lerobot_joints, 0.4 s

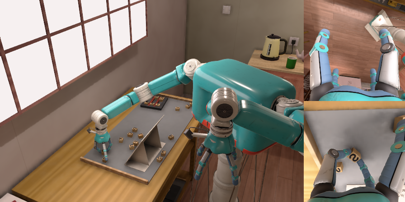R joints 42 45 -37 56 61 -81 -156, 527 -444 31, 0 1 -100, -96 27 0, 22, tips 0 -19 124, 96 0 108, 0 17 124, -98 0 106. L joints 94 68 -59 88 -74 112 -45, 464 319 461, 0 0 -100, 0 -100 0, 126, tips 0 73 123, 73 0 123, 0 -73 123, -73 0 123. Torso joints 530. Base. Camera 957 747 1043, -47 -73 -49, -84 54 -2
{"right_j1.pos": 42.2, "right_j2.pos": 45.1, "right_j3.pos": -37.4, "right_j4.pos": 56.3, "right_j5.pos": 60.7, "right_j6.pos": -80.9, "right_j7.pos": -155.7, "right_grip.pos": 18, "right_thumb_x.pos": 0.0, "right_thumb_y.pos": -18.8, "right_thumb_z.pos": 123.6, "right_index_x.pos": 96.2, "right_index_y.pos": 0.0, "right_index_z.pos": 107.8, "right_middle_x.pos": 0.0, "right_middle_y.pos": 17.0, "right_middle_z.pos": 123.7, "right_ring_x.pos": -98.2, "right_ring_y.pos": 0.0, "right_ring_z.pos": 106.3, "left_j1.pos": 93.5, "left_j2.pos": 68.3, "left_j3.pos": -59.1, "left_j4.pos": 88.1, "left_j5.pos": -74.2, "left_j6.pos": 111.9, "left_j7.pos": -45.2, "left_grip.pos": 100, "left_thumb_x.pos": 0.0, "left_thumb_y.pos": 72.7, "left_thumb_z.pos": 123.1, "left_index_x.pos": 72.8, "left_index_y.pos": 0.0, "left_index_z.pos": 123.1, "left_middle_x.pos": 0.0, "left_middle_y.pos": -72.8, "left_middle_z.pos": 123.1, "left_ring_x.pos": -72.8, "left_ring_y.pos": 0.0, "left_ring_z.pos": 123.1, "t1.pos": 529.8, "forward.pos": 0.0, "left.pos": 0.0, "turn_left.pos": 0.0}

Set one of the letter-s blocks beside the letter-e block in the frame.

{"right_j1.pos": 42.3, "right_j2.pos": 45.9, "right_j3.pos": -37.1, "right_j4.pos": 57.7, "right_j5.pos": 61.0, "right_j6.pos": -81.9, "right_j7.pos": -155.2, "right_grip.pos": 6, "right_thumb_x.pos": 0.0, "right_thumb_y.pos": -13.0, "right_thumb_z.pos": 120.7, "right_index_x.pos": 98.4, "right_index_y.pos": 0.0, "right_index_z.pos": 105.8, "right_middle_x.pos": 0.0, "right_middle_y.pos": 8.4, "right_middle_z.pos": 119.1, "right_ring_x.pos": -97.9, "right_ring_y.pos": 0.0, "right_ring_z.pos": 106.7, "left_j1.pos": 93.5, "left_j2.pos": 68.4, "left_j3.pos": -59.1, "left_j4.pos": 88.1, "left_j5.pos": -74.2, "left_j6.pos": 111.9, "left_j7.pos": -45.1, "left_grip.pos": 100, "left_thumb_x.pos": 0.0, "left_thumb_y.pos": 72.7, "left_thumb_z.pos": 123.1, "left_index_x.pos": 72.8, "left_index_y.pos": 0.0, "left_index_z.pos": 123.1, "left_middle_x.pos": 0.0, "left_middle_y.pos": -72.8, "left_middle_z.pos": 123.1, "left_ring_x.pos": -72.8, "left_ring_y.pos": 0.0, "left_ring_z.pos": 123.1, "t1.pos": 529.8, "forward.pos": 0.0, "left.pos": 0.0, "turn_left.pos": 0.0}
